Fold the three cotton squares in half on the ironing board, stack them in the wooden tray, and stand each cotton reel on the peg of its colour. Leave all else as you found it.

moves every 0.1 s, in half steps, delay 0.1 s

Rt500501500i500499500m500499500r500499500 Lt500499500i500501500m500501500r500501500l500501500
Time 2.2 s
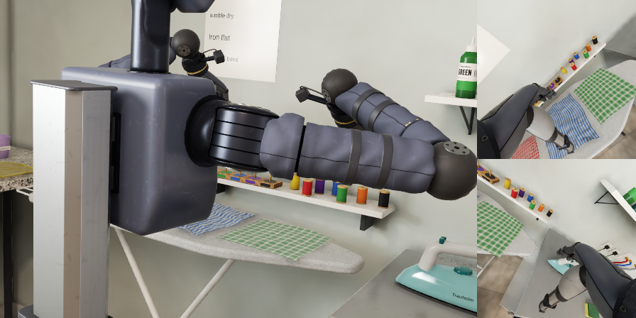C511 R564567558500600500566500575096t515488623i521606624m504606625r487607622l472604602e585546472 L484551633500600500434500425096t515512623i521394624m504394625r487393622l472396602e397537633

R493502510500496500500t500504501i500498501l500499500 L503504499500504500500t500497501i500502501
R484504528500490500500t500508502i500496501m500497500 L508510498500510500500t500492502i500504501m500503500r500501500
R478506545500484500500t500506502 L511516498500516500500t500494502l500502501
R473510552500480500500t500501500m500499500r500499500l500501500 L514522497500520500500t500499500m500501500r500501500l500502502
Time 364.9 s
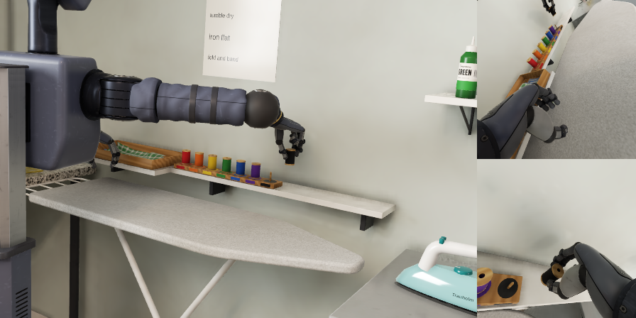C511 R543581691519597513580476555024t515526624i524565625m506564626r490542556l478542551e513538589 L389608727508600502401509487045t515483624i521423625m504424626r487422622l472421609e286568699

R465504520
R468510520
R472516518
R476520515
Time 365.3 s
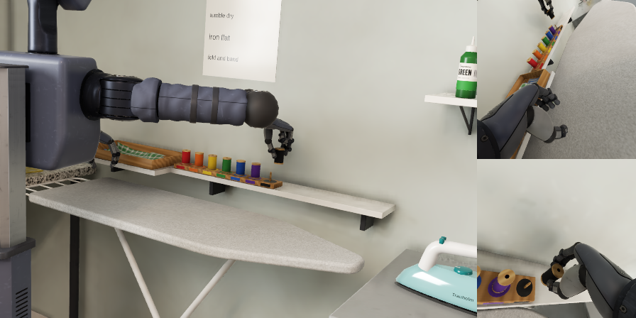C511 R536582696519597514579476556024t515526624i524565625m506564626r490542556l478542551e513538594 L389608727509600502401509487045t515483624i521423625m504424626r487422622l472421609e286568699

R480522513
R483516511
R492506505
hold
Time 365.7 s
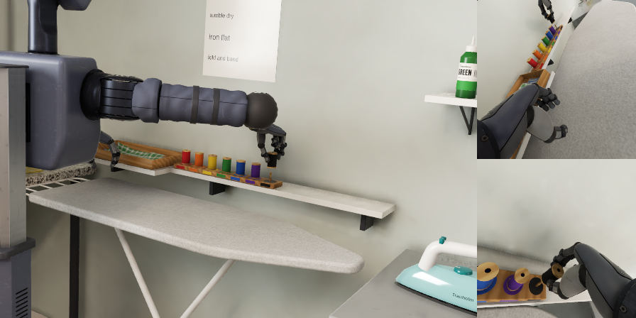C511 R531586699519597513580476556024t515526624i524565625m506564626r490542556l478542551e513540598 L389608727509600502401509487045t515483624i521423625m504424626r487422622l472421609e286568699

hold
hold
hold
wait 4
R500504500
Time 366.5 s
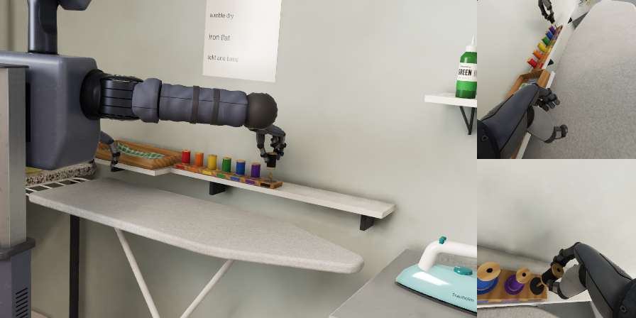C511 R531587699519597514580476556024t515526624i524565625m506564626r490542556l478542551e513540598 L389608727509600502401509487045t515483624i521423625m504424626r487422622l472421609e286568699

R500510500501500498500
R500514500
R498516499
R498518499i499491497m500493497r500501499
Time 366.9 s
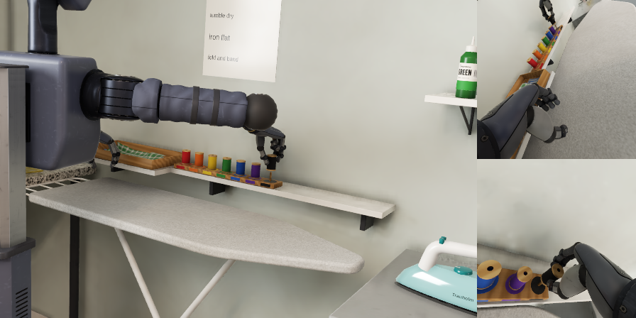C511 R531589699520597514579476556024t515526624i524565625m506564626r490542556l478542551e513540598 L389608727509600502401509487045t515483624i521423625m504424626r487422622l472421609e286568699

R500520500
R500520500
R500520500
R500518500
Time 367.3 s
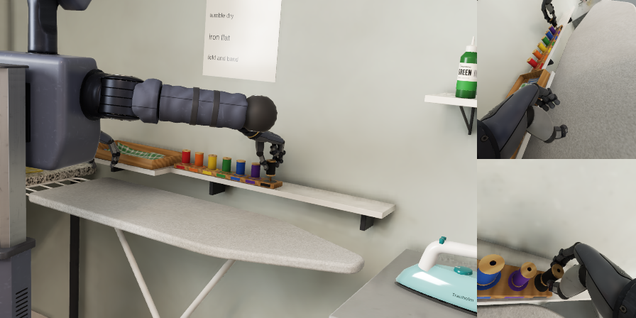C511 R531593699520597514579476556023t515525624i524564625m506564625r490543556l478542551e513542598 L389608727509600502401509487045t515483624i521423625m504424626r487422622l472421609e286568699

R500516500
R500514500
R500512500
hold
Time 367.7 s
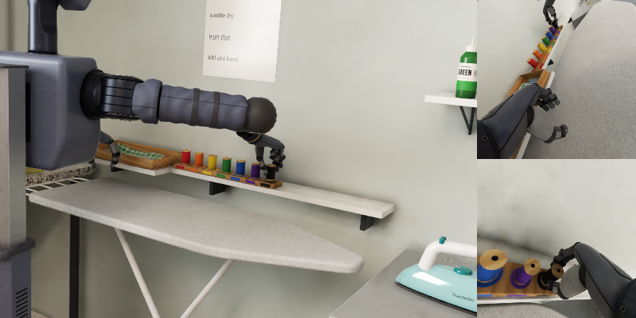C511 R531597699520597514579476556023t515525624i524564625m506564625r490543556l478542551e513543598 L389608727509600502401509487045t515483624i521423625m504424626r487422622l472421609e286568699

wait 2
R498500499t500508498i499496499m500497499
Rt500501500i500499500m500499500
Rt500499500i500502500m500502500
Rt500498500i500503500m500503500
